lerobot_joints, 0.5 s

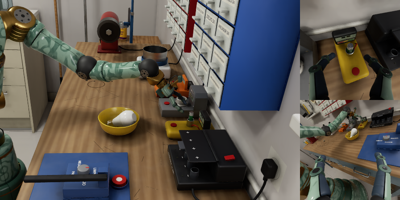R joints 15 42 1 121 109 -74 63, 338 -120 200, 16 95 -28, 91 -25 -32, 83, tips 0 -50 96, 0 49 97. L joints 48 32 -6 61 15 -61 105, 574 420 103, 67 31 -67, 42 -91 0, 51, tips 0 31 96, 0 -31 97. Torso joints 447. Camera 1044 -373 585, -54 71 -45, 77 63 6
{"right_j1.pos": 14.7, "right_j2.pos": 42.5, "right_j3.pos": 1.1, "right_j4.pos": 120.9, "right_j5.pos": 108.9, "right_j6.pos": -73.6, "right_j7.pos": 63.1, "right_grip.pos": 100, "right_thumb_x.pos": 0.0, "right_thumb_y.pos": -49.5, "right_thumb_z.pos": 96.4, "right_index_x.pos": 0.0, "right_index_y.pos": 49.0, "right_index_z.pos": 96.9, "left_j1.pos": 48.4, "left_j2.pos": 31.6, "left_j3.pos": -5.8, "left_j4.pos": 60.7, "left_j5.pos": 15.5, "left_j6.pos": -60.9, "left_j7.pos": 105.3, "left_grip.pos": 61, "left_thumb_x.pos": 0.0, "left_thumb_y.pos": 30.6, "left_thumb_z.pos": 96.1, "left_index_x.pos": 0.0, "left_index_y.pos": -30.9, "left_index_z.pos": 96.8, "t1.pos": 447.2}

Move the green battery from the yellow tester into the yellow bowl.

{"right_j1.pos": 14.6, "right_j2.pos": 42.5, "right_j3.pos": 1.1, "right_j4.pos": 121.0, "right_j5.pos": 108.9, "right_j6.pos": -73.6, "right_j7.pos": 63.1, "right_grip.pos": 100, "right_thumb_x.pos": 0.0, "right_thumb_y.pos": -49.5, "right_thumb_z.pos": 96.5, "right_index_x.pos": 0.0, "right_index_y.pos": 49.0, "right_index_z.pos": 96.9, "left_j1.pos": 55.7, "left_j2.pos": 28.9, "left_j3.pos": -7.5, "left_j4.pos": 43.3, "left_j5.pos": 14.7, "left_j6.pos": -50.2, "left_j7.pos": 101.5, "left_grip.pos": 55, "left_thumb_x.pos": 0.0, "left_thumb_y.pos": 29.8, "left_thumb_z.pos": 96.3, "left_index_x.pos": 0.0, "left_index_y.pos": -26.8, "left_index_z.pos": 96.8, "t1.pos": 447.2}
